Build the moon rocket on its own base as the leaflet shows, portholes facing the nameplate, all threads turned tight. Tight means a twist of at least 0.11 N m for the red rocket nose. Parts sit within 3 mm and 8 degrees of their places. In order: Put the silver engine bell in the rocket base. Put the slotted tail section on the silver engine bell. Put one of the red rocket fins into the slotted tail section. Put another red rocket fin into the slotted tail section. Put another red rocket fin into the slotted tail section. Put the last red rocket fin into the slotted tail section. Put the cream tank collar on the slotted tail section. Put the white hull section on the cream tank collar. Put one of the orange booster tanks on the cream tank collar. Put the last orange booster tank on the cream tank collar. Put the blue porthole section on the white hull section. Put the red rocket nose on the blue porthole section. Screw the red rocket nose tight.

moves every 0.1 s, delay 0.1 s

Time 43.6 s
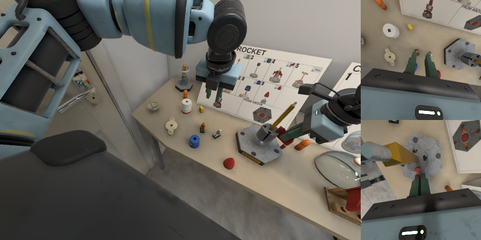C549 R588587305479597516563501578003e621519224 L532568336513597523587500451022e448512327

R500514500
R500511500
R500506500
hold
hold
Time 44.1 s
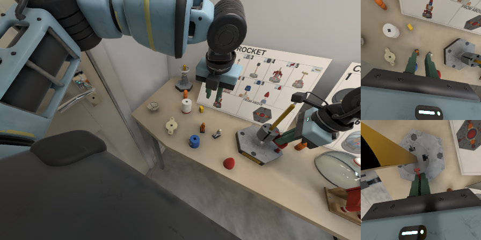C549 R588594306479596516563500578003e621522225 L532568336513597523587500451022e448512327

R500501500500501500515
hold
hold
R500500500
R501493499
R502479498500499500500
